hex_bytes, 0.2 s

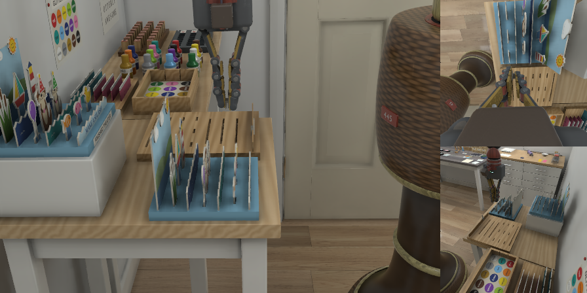R 0 329 883, 1 100 1, -100 1 5, 6. Camera 1261, -2 43 90, 100 4 0

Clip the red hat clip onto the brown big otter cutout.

A4089479E800800800FF7
